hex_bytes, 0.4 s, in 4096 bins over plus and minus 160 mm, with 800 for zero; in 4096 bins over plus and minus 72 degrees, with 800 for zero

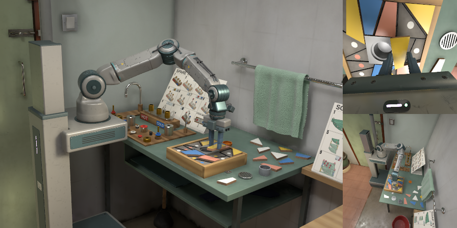R 205 625 1606, 0 100 -1, 73 -1 -68, 31. Base. Camera 717, 1 29 96, 100 -3 0

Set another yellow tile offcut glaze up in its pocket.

7788748858058018C8C00800800800
